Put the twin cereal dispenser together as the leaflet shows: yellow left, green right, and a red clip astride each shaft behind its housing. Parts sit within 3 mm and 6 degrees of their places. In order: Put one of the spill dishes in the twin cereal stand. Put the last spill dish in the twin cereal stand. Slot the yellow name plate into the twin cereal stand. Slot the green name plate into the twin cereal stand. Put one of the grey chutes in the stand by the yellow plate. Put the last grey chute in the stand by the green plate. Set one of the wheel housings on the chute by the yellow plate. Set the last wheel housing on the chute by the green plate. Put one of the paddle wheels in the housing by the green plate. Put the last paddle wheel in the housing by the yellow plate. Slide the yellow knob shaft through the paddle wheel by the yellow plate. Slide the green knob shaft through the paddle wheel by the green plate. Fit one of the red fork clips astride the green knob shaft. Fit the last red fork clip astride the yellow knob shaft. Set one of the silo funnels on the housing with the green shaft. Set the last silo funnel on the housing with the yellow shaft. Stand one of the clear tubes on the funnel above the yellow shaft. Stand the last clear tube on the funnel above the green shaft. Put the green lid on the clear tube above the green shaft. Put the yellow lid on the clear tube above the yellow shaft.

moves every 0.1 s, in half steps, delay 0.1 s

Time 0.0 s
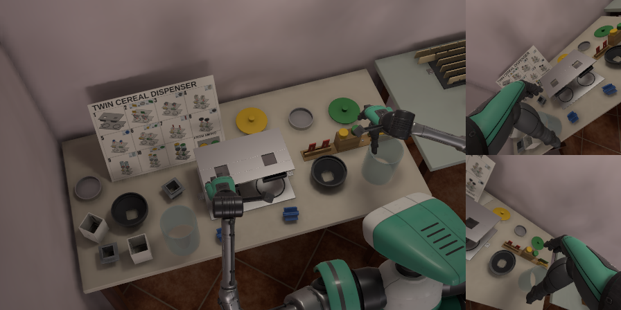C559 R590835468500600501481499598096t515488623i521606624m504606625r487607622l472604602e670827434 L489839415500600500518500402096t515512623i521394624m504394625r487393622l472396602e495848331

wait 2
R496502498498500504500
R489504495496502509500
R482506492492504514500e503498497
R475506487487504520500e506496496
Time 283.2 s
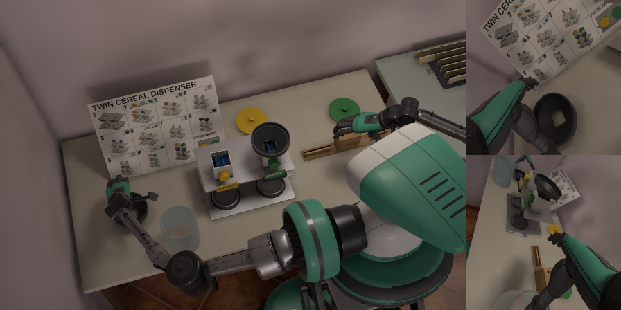C559 R591870482500600499405500532096t515470613i522623613m504624615r487624610l471618591e690841445 L407902445500600500526500404096t515532611i521375612m504374612r488374609l470378587e464830362

hold
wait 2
L499500497
hold
L498498499
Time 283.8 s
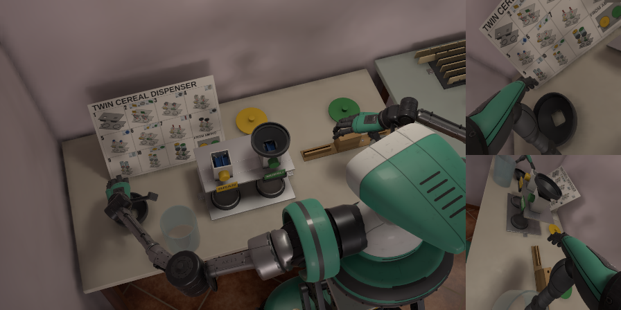C559 R590870482501600499405501532096t515470613i522623613m504624615r487624610l471618591e690841445 L407902445500600500526500404096t515532611i521375612m504374612r488374609l470378587e464830362

hold
hold
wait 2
Le505514498
Le510526498
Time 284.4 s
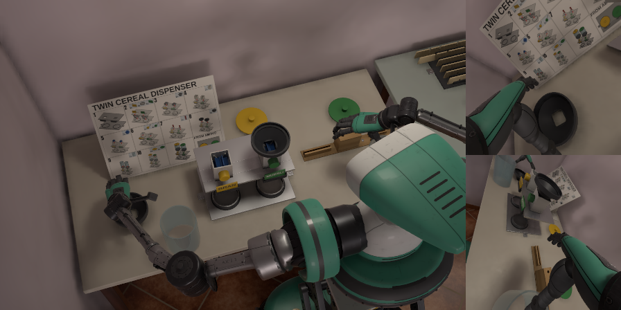C559 R590870482501600499405501532096t515470613i522623613m504624615r487624610l471618591e690841445 L407902445500600500526500404096t515532611i521375612m504374612r488374609l470378587e464830362

Le511528500
L500500500
hold
hold
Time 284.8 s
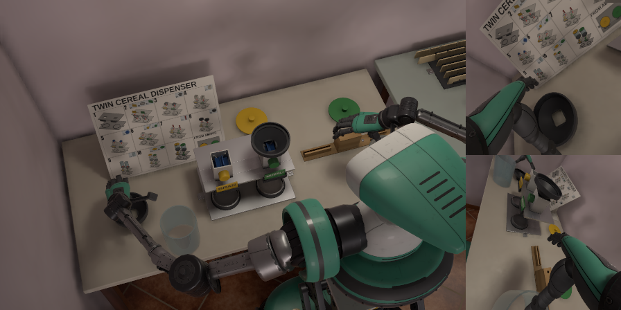C559 R590870482500600499405501532096t515470613i522623613m504624615r487624610l471618591e690841445 L406902445500600500527500404096t515532611i521375612m504374612r488374609l470378587e466835362

hold
L503514499
L503528497
L501534498
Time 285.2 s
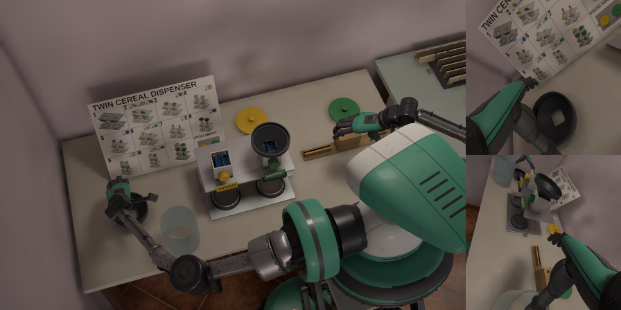C559 R590870482501600499405501532096t515470613i522623613m504624615r487624610l471618591e690841445 L407904445500600500526500404096t515532611i521375612m504374612r488374609l470378587e466835362

L498530499
L501526498
L501520498
L500510500
